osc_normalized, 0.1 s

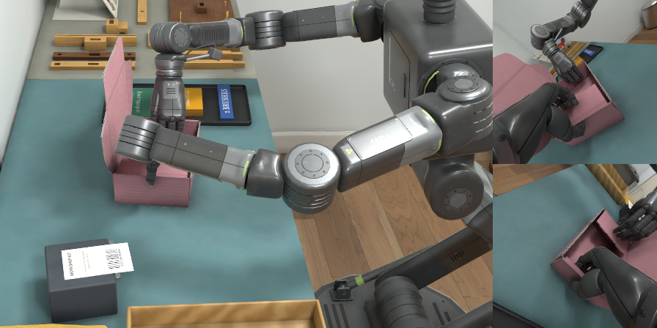R 571 -110 812, 6 -19 -98, -2 98 -19, 5, tips 16 37 123, 21 58 125, 4 56 124, -12 57 120, -27 56 109. L 617 94 858, 2 -26 -97, 12 96 -25, 43, tips 15 -20 124, 21 -76 125, 4 -79 125, -13 -81 122, -27 -82 109. Base. Camera 611 1386 1722, -12 -83 -55, -99 10 5

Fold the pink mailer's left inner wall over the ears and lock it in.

[0.000, 0.000, 0.000, 0.000, 0.000, 0.000, 1.00, 0.000, 0.000, 0.000, 0.000, 0.000, 0.000, 0.000, 0.000, 0.000, 0.000, 0.000, 0.000, 0.000, 0.000, 0.000, -0.001, -0.001, -0.036, 0.112, -0.013, 0.007, 0.47, 0.000, 0.036, 0.007, 0.000, -0.017, 0.002, 0.000, -0.009, 0.003, 0.000, 0.000, 0.000, 0.000, 0.000, 0.000, 0.000, 0.000, 0.000]
